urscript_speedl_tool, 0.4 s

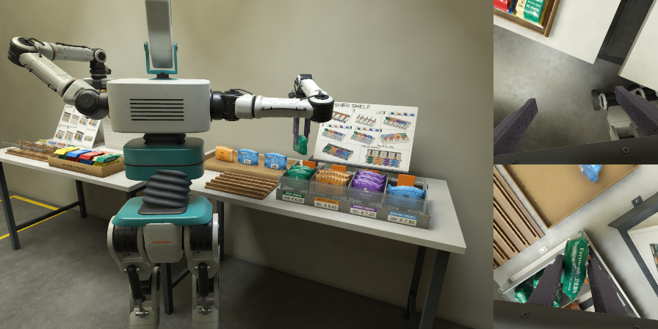R 248 329 1418, 0 100 1, 93 0 37, 40. L -648 240 1470, 0 100 0, 100 0 8, 128. Base. Camera 531, 0 30 95, 100 -2 0

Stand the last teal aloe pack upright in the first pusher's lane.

speedl(in_tool([-0.126, -0.022, -0.003, 0.01, -0.01, -1.20]), a=5) # right
rq_move(180) # right
speedl(in_tool([0.000, 0.000, 0.000, 0.00, 0.00, 0.00]), a=5) # left
rq_move(0) # left
set_base([0.000, 0.000, 0.000])
